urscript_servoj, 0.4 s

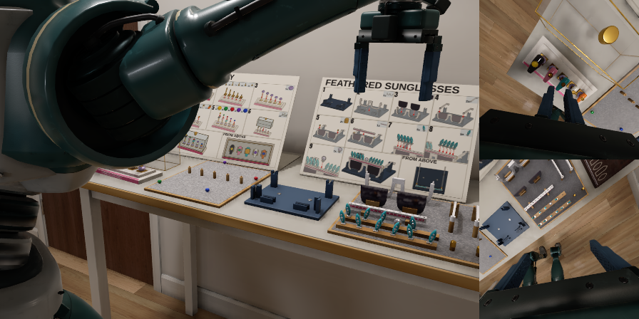R joints 125 44 -110 86 -66 97 -141, 489 -257 297, 0 0 -100, 0 -100 0, 110. L joints 97 102 -96 122 -91 91 -112, 296 454 116, 0 0 -100, 75 -66 0, 19. Torso joints 332. Base. Camera -120 -647 376, 58 76 -28, 79 -61 1
servoj([2.1893, 0.7623, -1.9230, 1.4936, -1.1439, 1.6979, -2.4616]) # right
rq_move(0) # right
servoj([1.6881, 1.7751, -1.6819, 2.1210, -1.5906, 1.5863, -1.9502]) # left
rq_move(211) # left
set_torso([0.332])
set_base([0.000, 0.000, 0.0000])

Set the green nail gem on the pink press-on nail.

servoj([2.1884, 0.7628, -1.9234, 1.4943, -1.1443, 1.6969, -2.4616]) # right
servoj([1.6060, 1.5599, -1.7048, 2.2489, -1.6343, 1.4920, -1.5897]) # left
set_base([0.000, 0.000, 0.0001])
